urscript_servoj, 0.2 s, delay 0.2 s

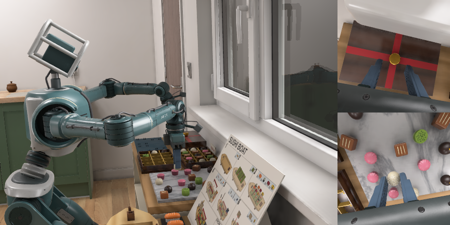R joints 92 50 -87 101 92 -94 51, 467 -234 70, 1 0 -100, 1 -100 0, 26. L joints 100 58 -99 93 80 -69 37, 576 332 90, 42 1 -91, 1 -100 0, 46. Torso joints 275. Base. Camera 249 -1777 544, 12 98 -18, 99 -13 -5
servoj([1.6033, 0.8795, -1.5246, 1.7714, 1.6017, -1.6326, 0.8827]) # right
rq_move(195) # right
servoj([1.7467, 1.0148, -1.7243, 1.6145, 1.4027, -1.2103, 0.6482]) # left
rq_move(148) # left
set_torso([0.275])
set_base([0.000, 0.000, 0.0000])

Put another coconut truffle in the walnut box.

servoj([1.6396, 0.6453, -1.5212, 1.8455, 1.6420, -1.6399, 1.1932]) # right
rq_move(197) # right
servoj([1.7462, 1.0155, -1.7247, 1.6159, 1.4017, -1.2094, 0.6491]) # left
